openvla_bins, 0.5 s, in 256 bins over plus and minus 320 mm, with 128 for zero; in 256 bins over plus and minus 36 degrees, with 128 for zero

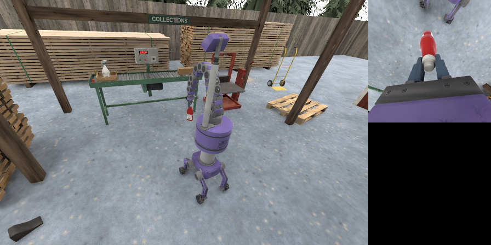R 65 -195 1795, -6 82 57, -41 50 -76, 30. Base. Camera 1291, 6 -81 -58

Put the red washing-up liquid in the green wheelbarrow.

127 128 128 128 128 128 69 130 164 165
